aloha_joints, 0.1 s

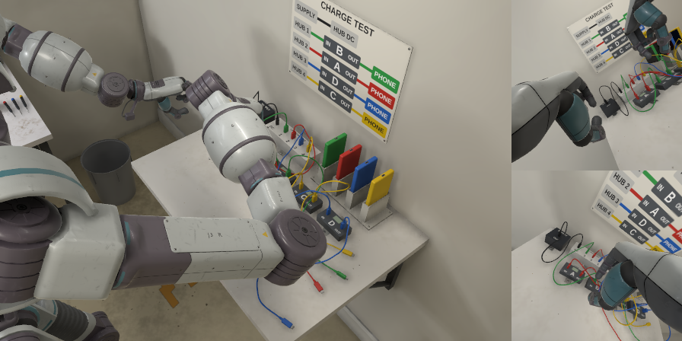R joints 72 18 -76 105 25 -95 76, 647 118 969, 1 -2 -100, 100 -1 1, 21, tips 21 29 153, 22 87 155, 9 55 93. L joints 66 81 -92 117 -45 -29 121, 614 363 933, 55 -15 -82, -79 22 -57, 13, tips 25 -35 133, 26 -81 135, 9 -54 93. Torso joints 543. Base. Camera 73 -696 1882, 41 55 -73, 80 -60 0
[1.148, 1.406, -1.610, 2.048, -0.783, -0.504, 2.111, 0.11, 0.025, -0.035, 0.133, 0.026, -0.081, 0.135, 0.009, -0.054, 0.093, 1.251, 0.309, -1.321, 1.838, 0.430, -1.649, 1.331, 0.18, 0.021, 0.029, 0.153, 0.022, 0.087, 0.155, 0.009, 0.055, 0.093, 0.543, 0.000, 0.000, 0.000]

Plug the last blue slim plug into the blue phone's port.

[1.147, 1.405, -1.610, 2.045, -0.784, -0.503, 2.113, 0.11, 0.025, -0.035, 0.133, 0.026, -0.081, 0.135, 0.009, -0.054, 0.093, 1.236, 0.318, -1.319, 1.864, 0.431, -1.656, 1.352, 0.18, 0.021, 0.029, 0.153, 0.022, 0.086, 0.155, 0.008, 0.055, 0.093, 0.543, 0.000, 0.000, 0.000]
